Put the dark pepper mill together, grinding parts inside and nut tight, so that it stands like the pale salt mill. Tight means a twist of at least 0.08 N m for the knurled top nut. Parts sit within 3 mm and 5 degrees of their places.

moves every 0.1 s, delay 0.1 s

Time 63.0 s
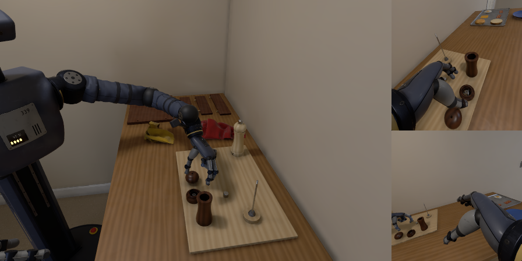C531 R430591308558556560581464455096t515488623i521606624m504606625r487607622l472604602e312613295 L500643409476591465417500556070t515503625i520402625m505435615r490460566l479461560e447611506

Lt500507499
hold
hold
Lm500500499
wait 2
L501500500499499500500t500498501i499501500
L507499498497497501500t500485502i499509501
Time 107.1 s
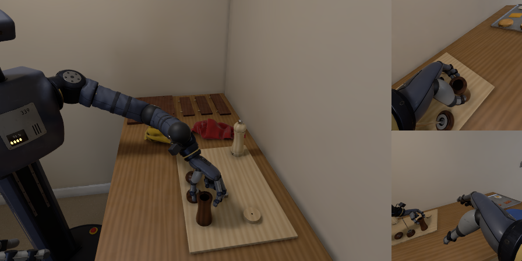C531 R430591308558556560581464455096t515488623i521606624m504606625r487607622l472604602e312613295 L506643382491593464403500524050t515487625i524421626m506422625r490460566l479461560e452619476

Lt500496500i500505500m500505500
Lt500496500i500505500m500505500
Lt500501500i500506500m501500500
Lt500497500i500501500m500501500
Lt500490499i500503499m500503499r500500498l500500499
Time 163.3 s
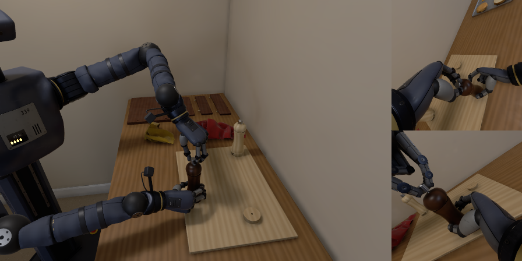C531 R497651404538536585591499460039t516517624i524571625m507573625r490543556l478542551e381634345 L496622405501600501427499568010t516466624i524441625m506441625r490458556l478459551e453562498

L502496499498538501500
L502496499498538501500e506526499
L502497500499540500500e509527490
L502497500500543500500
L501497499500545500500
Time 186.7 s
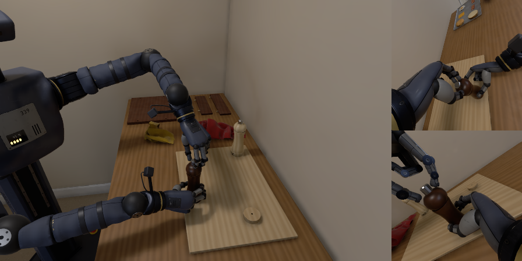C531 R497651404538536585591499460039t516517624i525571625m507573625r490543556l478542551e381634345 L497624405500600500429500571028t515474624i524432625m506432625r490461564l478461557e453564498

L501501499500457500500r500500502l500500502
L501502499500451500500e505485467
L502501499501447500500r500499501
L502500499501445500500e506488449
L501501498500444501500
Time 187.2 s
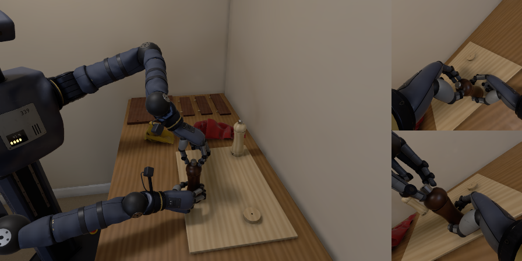C531 R497651404538536585591499460039t516517624i525571625m507573625r490543556l478542551e381634345 L497623405500600500400500498028t515474624i524432625m506432625r490460566l478461559e455558485

L501501499501443501500e503500444
L501502499501443501500
L501502499501444501500e499510450
L500502499501459501500
L500501499501481501500
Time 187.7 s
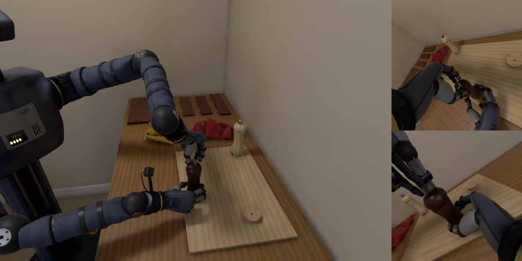C531 R497651404538536585591499460039t516517624i525571625m507573625r490543556l478542551e381634346 L497623405501600500450500413028t515474624i524432625m506432625r490460566l478461559e456559458

hold
hold
hold
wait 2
L501501500t500495500i500505500m500505500
hold
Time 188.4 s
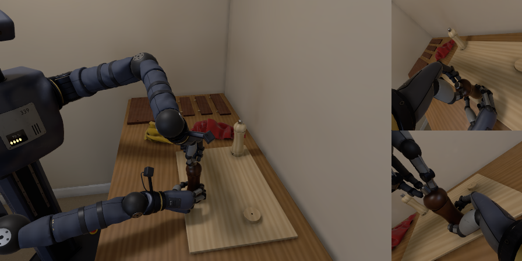C531 R497651404538536585591499460039t516517624i525571625m507573625r490543556l478542551e381634345 L497623405500600501458500409027t515474624i524432625m506432625r490460566l478461559e456560453

Lt500495500i500505500m500505500
Lt500496500i500505500m500505500
Lt500496500i500505500m500505500
Lt499500500i500505500m500506500
Li500501500m500506500
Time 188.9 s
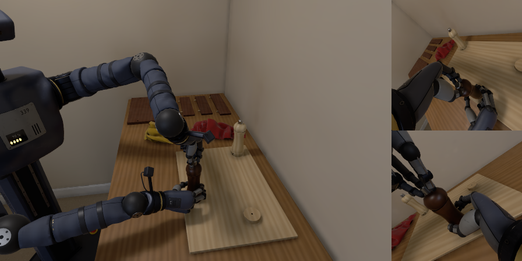C531 R497651404538536585591499460039t516517624i525571625m507573625r490543556l478542551e381634345 L497623405500600501458500409016t515469625i524439626m506438626r490460566l478461559e456560454

Lt500500499m500507499
Lm500507499
Lm500508499
Lt500492498i499504499m500504498
Lt501481495i498509497m499508495r500500497l501499498
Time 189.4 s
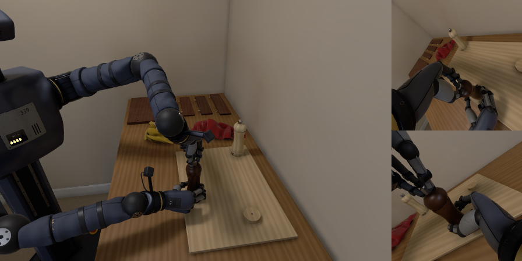C531 R497651404538536585591499460039t516517624i525571625m507573625r490543556l478542551e381634345 L497623405500600501458501409015t515471624i524440626m506443627r490460566l478461559e456560454

Lt502473491i498512496m499512493
Lt503473490i498512495m499513493r500500497l501499497
L501501499i498513495r500500497
L501498499r500500497l500500498
L501494499499505500500t502479492i497511496m499511495r500500497l500500498
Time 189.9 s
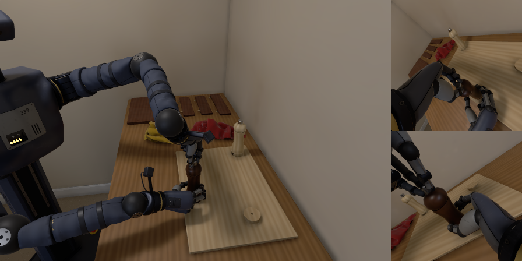C531 R497651404538536585591499460039t516517624i525571625m507573625r490543556l478542551e381634345 L497623405500600501458501409010t515468624i525442625m506444625r490460562l479460556e456560454

L502495500499525500500t501483494i497509497m499509496r500500497l500500498
L502498501500545500500l500499498e500487538
L501498501500554500500t500480493i498511496m500510495r500499497l500499498
L500498501499556500500t500478492i498513495m500511495l500499498e498494552
L501498500499556500500t500476491i498514495m500512494l500499498
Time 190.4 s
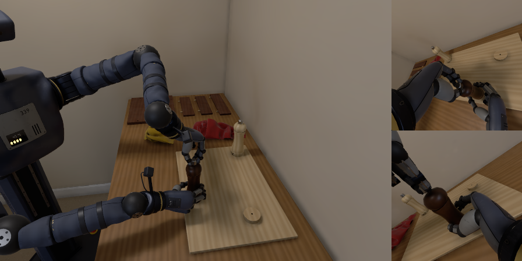C531 R497651404538536585591499460039t516517624i525571625m507573625r490543556l478542551e381634345 L497622405500600501411500455010t517468624i524441626m506444625r490459558l479459553e456556473

L501498500500555500500r499499499
L501498500500554501500t499476491e494511548
L501498500499552501500r499499499
L502498500498547500500
L502498500498541500500e496512521
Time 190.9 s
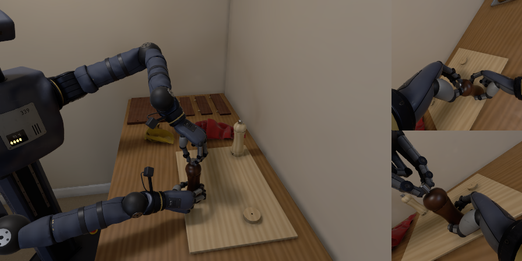C531 R497651404538536585591499460039t516517624i525570625m507573625r490543556l478542551e381634345 L497622405500600501414499551010t516468624i525442625m506444626r490458556l478458551e453562496

L502498501499538501500
L502498500499538501500
L503498499499538500500e505525501
L503498500500539500500
L502498500500542501500
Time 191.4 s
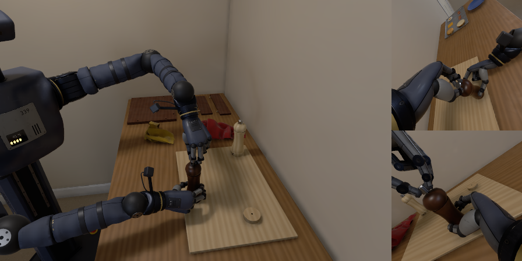C531 R497651404538536585591499460039t516517624i525570625m507573625r490543556l478542551e381634345 L497622405501600500463500593010t516468624i525442625m506444626r490458556l478458551e454570499

L501498499500544501500
L502498500500548500500
L502498500500552500500
L502498499500555500500
L501498499501555500500e505497428
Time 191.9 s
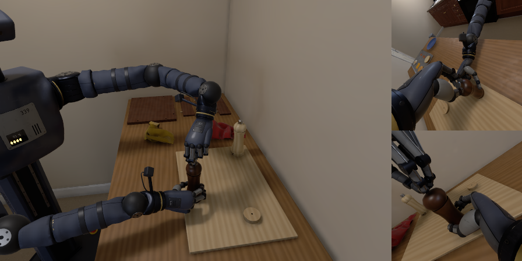C531 R497651404538536585591499459039t516517624i525570625m507572625r490543556l478542551e381634345 L497622405500600500546500589010t516467624i525442626m506444626r490458556l478458551e459578483

L500498499501540500500
L500498499501517500500t499476491r500499500
L501498502502504500500
hold
L501498500
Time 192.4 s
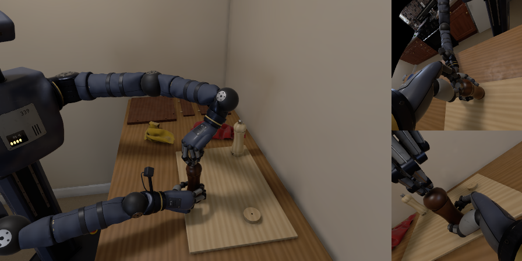C531 R497651404538536585591499460039t516517624i525571625m507573625r490543556l478542551e381635345 L497622405499600499587501550010t516467624i525442626m506444626r490458556l478458551e460578461

hold
Lt498478492i497512495m500511495
L501501501t499490497i498505498m500505498
L501506500500499499500t500501500i500499500m500499500
L501507500500483499500t501501500i500498500m499498500
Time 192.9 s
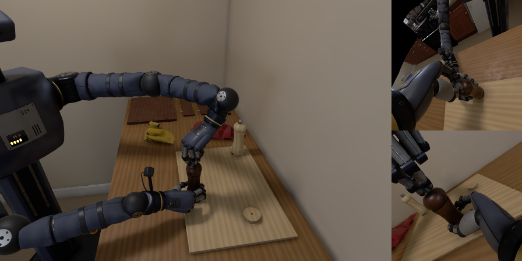C531 R497651404538536585591499460039t516517624i525571625m507573625r490543556l478542551e381635346 L497622405500600500587500550011t515468624i525442625m506443626r490457556l478458551e460579462

L501505501500461500500t501502500i500497500m500497500
L502503502500448500500t500503500i500496500m500496500e496499565
L501503502500445500500t500508500i500491500m500489500r500502502l500501501
L500503500499447501500t500505500i499493500m500489499r500501504l501502505e488490552
L500502499499451501500t500502500m500490499l500501503
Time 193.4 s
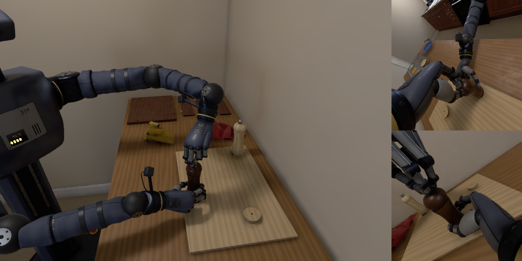C531 R497651404538536585591499459039t516517624i525571625m507573625r490543556l478542551e381634345 L497623405501600501527499596025t516475625i525434626m506435626r490459557l478459552e458577491

L500501499499460500500i499499500m500497500r500501506l501501505e490484526
L500501500499478500500t500499500m500502500l500501504
L501501500499493500500r500501505
Lr500500502
Lr500500502l501500501
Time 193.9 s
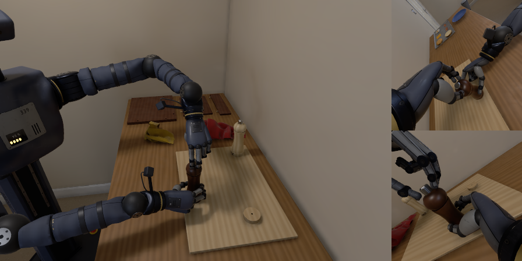C531 R497651404538536585591499459039t516517624i525571625m507573625r490543556l478542551e381634346 L497623405500600500480500598029t516475625i524432626m506431625r490460564l478461558e455573498

Lt499499500
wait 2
Lt500494500i500506500m500504500
hold
Lt500495500i500506500m500504500
Lt500495500i500506500m500505500
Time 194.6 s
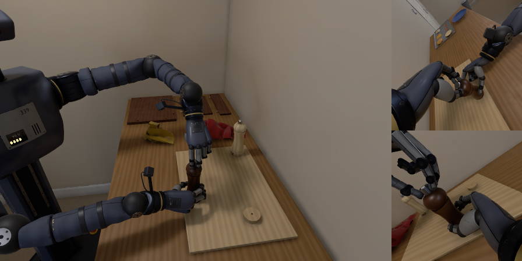C531 R497651404538536585591499460039t516517624i525571625m507573625r490543556l478542551e381634346 L497623405500600500480500598019t515470625i524437626m506435625r490460566l479461559e455573498

Lt500495500i500506500
Lt500500499i500502499m500505500
Lt500500499m500505500
Lt500496499i499503499m501500500
Lt501485496i499508498m500503498r500500499l500500499
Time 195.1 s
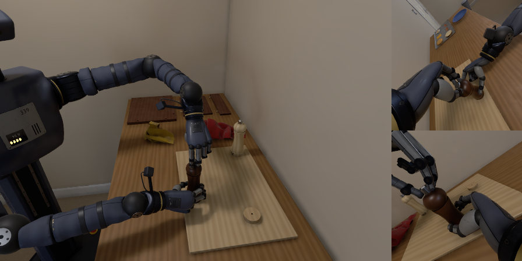C531 R497651404538536585591499460039t516517624i525571625m507573625r490543556l478542551e381634346 L497623405500600499480501598015t515470625i524440625m506440626r490460566l479461559e455573498

L501502500t502476492i498512497m500507496r500500497l500500497
L501501500t503474491i498513496m499510496
L501496500m499510496r500500497
L502493500500506500500t503475490i497513495m499510495r500500497l501499498
L502495499501523500500m500511494l501499498e505516489
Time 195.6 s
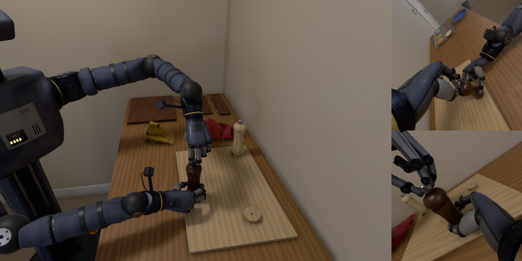C531 R497651404538536585591499460039t516517624i525571625m507573625r490543556l478542551e381634346 L497622405500600500481500598010t515465624i525442626m505440625r490460563l479461556e455573498

L502497499501539500500t503476490i496514494m500512494r500500497l501499498e510523475
L502497499500548500500r500499497l500500498
L502497499500553500500
L501498499500556501500t500476490i497515494m500510495r500499497l500500498e508498437
L500497498500555501500
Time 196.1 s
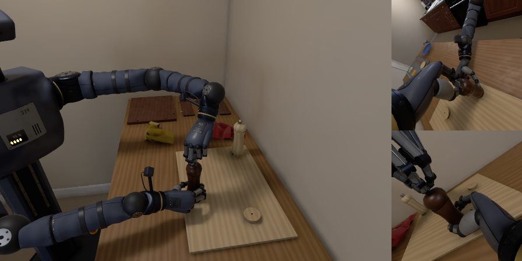C531 R497651404538536585591499460039t516517624i525570625m507572625r490543556l478542551e381634345 L497622406500600500557500582009t517465624i524441626m505441625r490459559l479460553e460581482

L500497498500537500500
L500497499501515500500t499476490r500499499l500499499
hold
hold
L501502500t499480492i497513495m500509496
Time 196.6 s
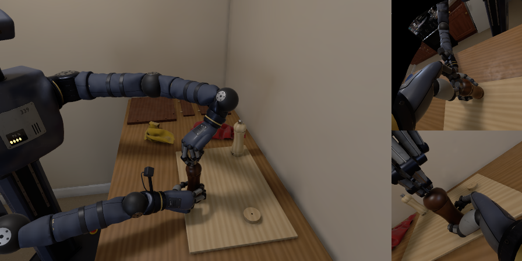C531 R497651404538536585591499459039t516517624i525570625m507572625r490543556l478542551e381634346 L497622405500600500587500550009t517465624i525441626m505441625r490458556l478459551e460579462

L501506500500497500500t499491497i499505498m500504498
L501506501500481500500t501500500i500499500m500499500e500501530
L501504501500463500500t501502500i500498500m500498500
R499511500 L501502502500455500500t501502500i500497500m500497500
R499513500e500500497 L501502501500453500500t501503500i500496500m500496500e492498555
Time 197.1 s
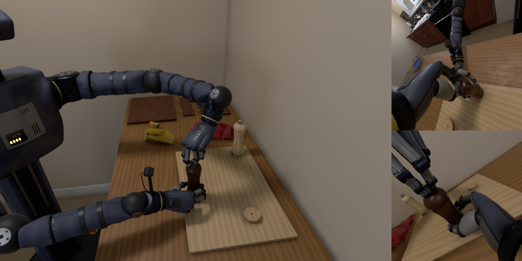C531 R497651404538536585591499459039t516517624i525571625m507573625r490543556l478542551e381634346 L497623405500600500563500577014t516467624i525439626m505438625r490458556l478459551e460580473

R499514499e501499495 L501503500500453500500t500507500i500491500m501492500r500500503l500502502
R499515499t503541486i496480494m498479492e500499496 L500502500499456500500t499506500i499493500m501491501r500501504l501503503
R499515499498500502500e499500499 L501501500498473500500i499496500m501497501r500503505l500502505
Re498501500 L501501500499490500500i499500500m501501500r500501506
L502502499l500500503
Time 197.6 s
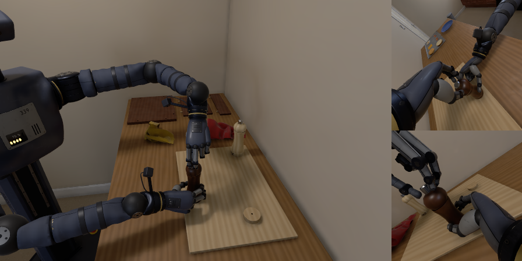C531 R497651404538536585591498460039t518518624i524571625m507573625r490543556l478542551e382632344 L496623406501600500501500600028t516474624i524431626m506430626r490460561l478461555e456577495

Lr500499503
Lt499500500r500500502l501500502
hold
Ll500500502
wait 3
L503502500
hold
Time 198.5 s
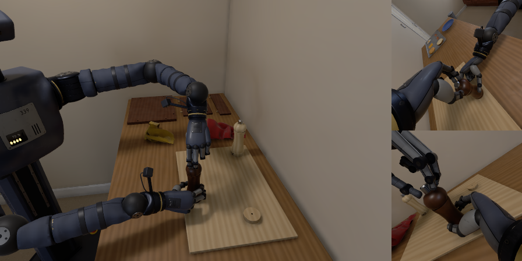C531 R497651404538536585591498460039t518517624i524571625m507573625r490543556l478542551e382632344 L497623405501600500500500600027t515474624i524432626m506432625r491460566l478461560e456577495

hold
hold
L502501499
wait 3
Lt500495500i500506500m500505500
hold
Lt500495500i500506500m500505500
Lt500496500i500507500m500505500
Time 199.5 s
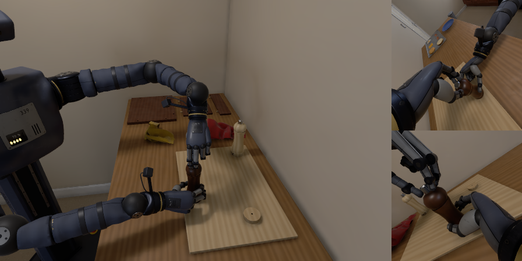C531 R497651404538536585591498460039t518517624i524571625m507573625r490543556l478542551e382632344 L497623405501600500500500600020t515471624i524436626m506435625r491460566l478461560e456577495

Lt500496500i500506500m500505500
Lt500498500i500507499m500505500
Lt500500499i499503499m500506500
Lt501487496i498507497m500505497r500500499l501499499
Lt503474490i497512495m499510494r500500497l501499497
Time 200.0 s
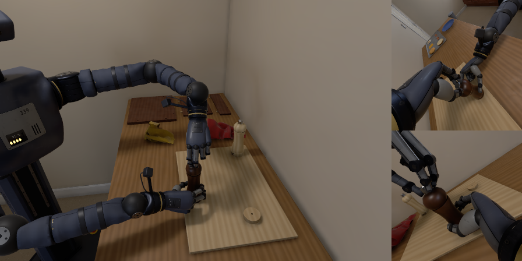C531 R497651404538536585591498460039t518517624i524571625m507573625r490543556l478542551e382632344 L497623405501600500500500600014t515470625i524443626m507440626r491460566l478461560e456577495

Lt504464484i497516493m499514492
Lt504467485i497517493r500500497l500500497
Li496517493r500500497l500500498
Lt505469486m499514493l500500498
Lr500500497l501499498
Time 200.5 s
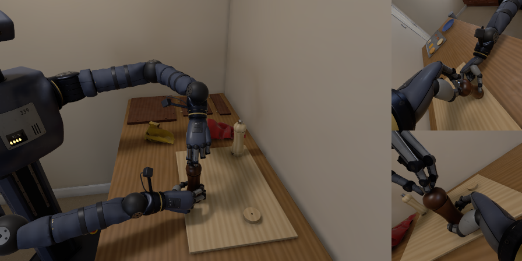C531 R497651404538536585591498460039t518517624i524571625m507573625r490543556l478542551e382632344 L497623405501600500500500600009t514466624i526444625m507440625r491460562l479460556e456577495

L503499499
L503493499r499500497l500499498
L503490499500512500500
L503493499500534500500e508510473
L502493499500549500500t506469486r500499499l500499498
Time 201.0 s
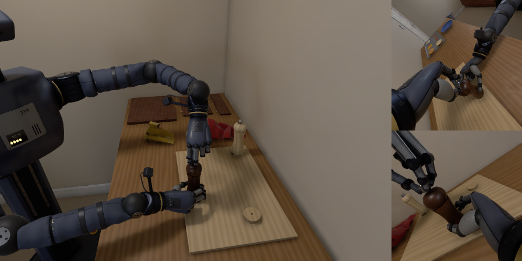C531 R497651404539536585591498460039t519517624i524571625m507572625r490543556l478542551e382632344 L497622406500600501514499599009t515465624i524442626m506440625r490460558l479459553e458579490

L501494498500554501500
L500494498500543501500t503469486i496519492
L499494498500522500500t501470486r500499499
hold
hold
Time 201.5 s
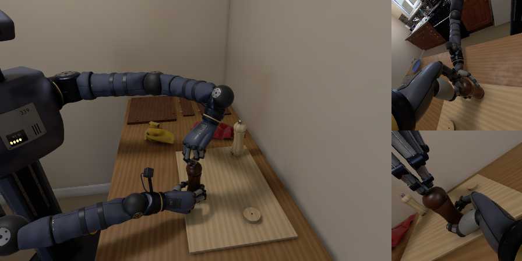C531 R497651404539535585591498459039t520517625i524571625m507572625r490543556l478542551e382632344 L497622405500600500573500568009t518465624i527442626m506441625r490459557l478458551e461581471

Lt500470486r500498499
L500494499500500500500
hold
hold
hold
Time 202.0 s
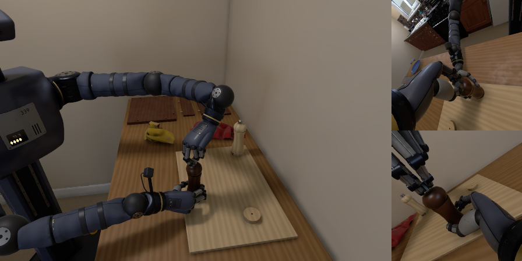C531 R497651404539536585591498459039t520517625i524571625m507572625r490543556l478542551e382632344 L497622405500600500573500568008t517465624i527443626m506441625r490457556l478458551e461581471

Lt502470486i493516493
hold
L500497500t501482493i496509496m500508496
L500502500t500498500i501502500m500501500
L500505500t500501500i502500500m500498500
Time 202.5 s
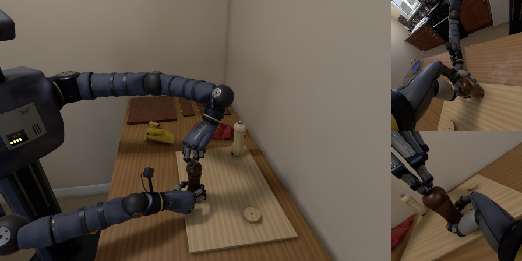C531 R497651404539536585591498459039t520517625i524571625m507572625r490543556l478542551e382632344 L497622405500600500573500568009t517465624i525441626m506441625r490457556l478458551e461581471

L501505500t500502500i502499500m500497500
Lt500503499i501497499m500496499
Lt499506499i501490499m500493499r500501502l500501501
Lt499514500i500484499m500487500r500502504l500502504
Lt498511501i499488500m500490501l500501503
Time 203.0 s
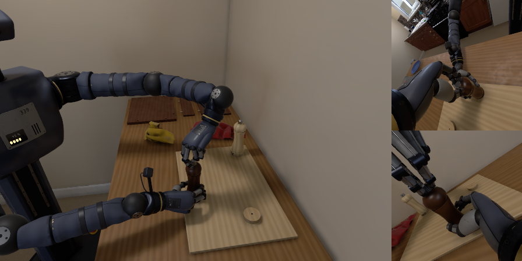C531 R497651404539536585591497459039t519517625i524571625m507572625r490543556l478542551e382632344 L497623405500600500573500568018t517470624i528438625m506435625r490457556l478458551e461582471

Li497494500r500501506l501501505
Lt499502500i497499500l500500503
R499511499t499524495i499488498m499488497 L502497500i497500500l500500503
R499504499t500502500i500499500m500499500 L502487500r500500502l500500502
R499501499t500499500i500501500m500501500 L500477501499500499500r500500502e500486503
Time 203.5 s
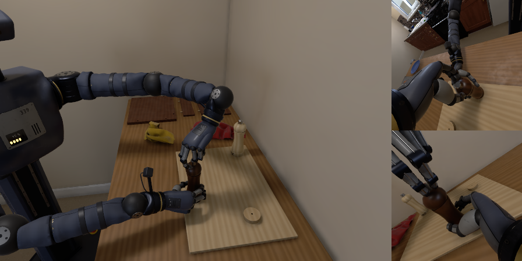C531 R497651404539536585591498459040t519517625i524571625m507572625r490543556l478542551e382632344 L497622405500600500573500568040t515481624i525426625m506426626r490459563l478460557e461582471

R499501499t500498500i499503500m500502500 L494469503498500497500
Rt500497500i499504500m500503500 L486465507497500494500r500500502l500500501
Rt498495500i500507500m500506500r500499502l500499501 L479464511496500491500
Rt497488499i500514500m499514500r500498504l501498503 L476468513495500491500
Rt496486500i500518500m499518500r500497505l501498506 L479474512495500492500l501501501
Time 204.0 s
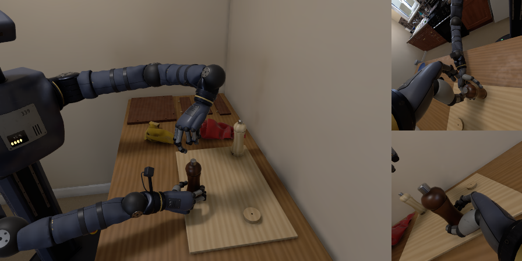C531 R497652403538538585591500459049t520512625i524576626m507577626r490543556l478542551e382633344 L493606408509600496573496568040t515481624i524426625m506426626r490459566l478460559e459575481

R498497495m499513500r500499506l500499504 L486483508496500494500e494493523
R494493484t498495500 L494493503
R489489474t499500500r500500504l500500502
R486487469
R485486468
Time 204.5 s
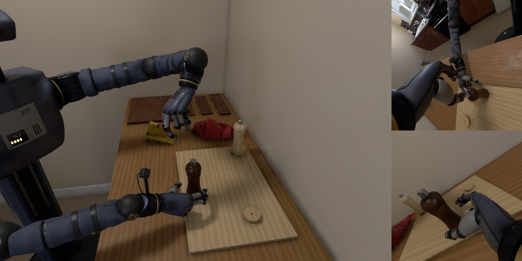C531 R494649397538538585591500459080t515499625i524594626m506594626r490541564l478540557e379633338 L486598411518598490573494568040t515481624i524426625m506426626r490459566l479461560e457572492

R486486470r500500501l500500501
R490489478
R495495489
Rl501499501 L500500500
hold
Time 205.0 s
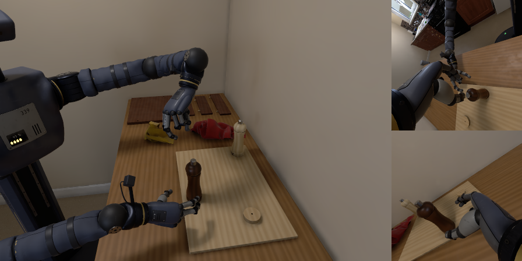C531 R488643384538538585591500459080t515499625i524594626m506594626r490540566l478540558e372630326 L486598411518598490573494568040t515481624i524426625m506426626r490459566l479461560e457572492

hold
hold
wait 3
L499499500
L498498500
hold
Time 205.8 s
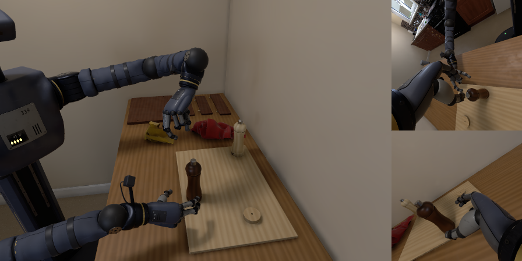C531 R488643384538538585591500460080t515499625i524594626m506594626r490540566l479539559e372630326 L486598411518598490573494568040t515481624i524426625m506426626r490459566l479461560e457572491

hold
hold
hold
hold
hold
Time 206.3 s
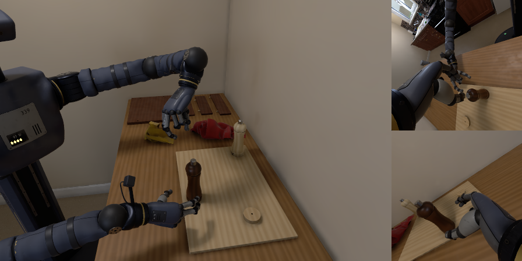C531 R488643384538538585591500460080t515499625i524594626m506594626r490540566l479539559e372630326 L486598411518598490573494568040t515481624i524426625m506426626r490459566l479461560e457572492

hold
hold
hold
hold
hold
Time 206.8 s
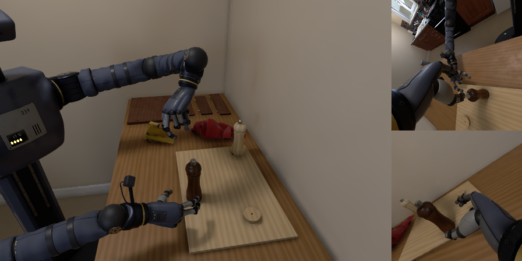C531 R488643384538538585591500460080t515499625i524594626m506594626r490540566l479539559e372630326 L486598411518598490573494568040t515481624i524426625m506426626r490459566l479461560e457572492

done
